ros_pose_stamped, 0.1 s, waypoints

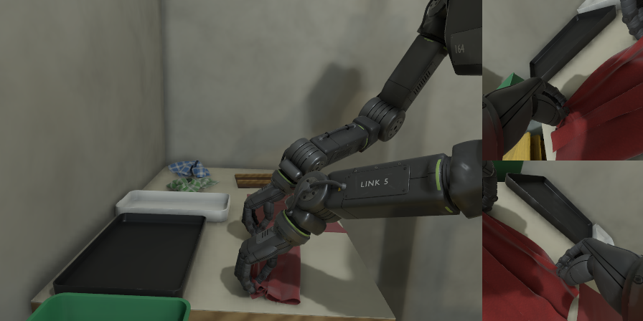R 526 -24 27, 1 3 -100, 100 -2 1, 0, tips 13 39 102, 18 47 105, 3 45 104, -10 42 102, -23 43 91. L 525 150 11, 2 -3 -100, -100 2 -2, 0, tips 14 -39 101, 18 -50 104, 4 -48 103, -10 -47 102, -23 -48 92. Base. Camera 529 714 373, 5 -97 -24, -100 -6 2
right_pose: {position: {x: 0.5257, y: -0.0239, z: 0.0269}, orientation: {x: -0.713, y: -0.701, z: -0.015, w: 0.006}}
right_gripper: {position: 0.0000}
right_thumb: {thumb_x: 0.0128, thumb_y: 0.0395, thumb_z: 0.1016}
right_index: {index_x: 0.0184, index_y: 0.0469, index_z: 0.1052}
right_middle: {middle_x: 0.0028, middle_y: 0.0455, middle_z: 0.1043}
right_ring: {ring_x: -0.0102, ring_y: 0.0416, ring_z: 0.1022}
right_little: {little_x: -0.0231, little_y: 0.0431, little_z: 0.0913}
left_pose: {position: {x: 0.5248, y: 0.1498, z: 0.0111}, orientation: {x: 0.699, y: -0.715, z: 0.018, w: 0.005}}
left_gripper: {position: 0.0000}
left_thumb: {thumb_x: 0.0138, thumb_y: -0.0390, thumb_z: 0.1012}
left_index: {index_x: 0.0182, index_y: -0.0496, index_z: 0.1042}
left_middle: {middle_x: 0.0035, middle_y: -0.0477, middle_z: 0.1034}
left_ring: {ring_x: -0.0104, ring_y: -0.0466, ring_z: 0.1024}
left_little: {little_x: -0.0231, little_y: -0.0481, little_z: 0.0918}
base: {forward: 0.0000, left: 0.0000, turn_left: 0.000}

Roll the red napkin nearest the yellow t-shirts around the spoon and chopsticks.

right_pose: {position: {x: 0.5191, y: -0.0246, z: 0.0403}, orientation: {x: -0.713, y: -0.701, z: -0.016, w: 0.005}}
right_gripper: {position: 0.0004}
right_thumb: {thumb_x: 0.0147, thumb_y: 0.0500, thumb_z: 0.0969}
right_index: {index_x: 0.0171, index_y: 0.0360, index_z: 0.1008}
right_middle: {middle_x: 0.0035, middle_y: 0.0423, middle_z: 0.1030}
right_ring: {ring_x: -0.0102, ring_y: 0.0430, ring_z: 0.1021}
right_little: {little_x: -0.0228, little_y: 0.0447, little_z: 0.0913}
left_pose: {position: {x: 0.5216, y: 0.1505, z: 0.0199}, orientation: {x: 0.699, y: -0.715, z: 0.017, w: 0.006}}
left_thumb: {thumb_x: 0.0146, thumb_y: -0.0497, thumb_z: 0.0961}
left_index: {index_x: 0.0175, index_y: -0.0415, index_z: 0.1012}
left_middle: {middle_x: 0.0036, middle_y: -0.0457, middle_z: 0.1026}
left_ring: {ring_x: -0.0104, ring_y: -0.0465, ring_z: 0.1024}
left_little: {little_x: -0.0229, little_y: -0.0496, little_z: 0.0918}
base: {forward: 0.0000, left: -0.0004, turn_left: 0.000}
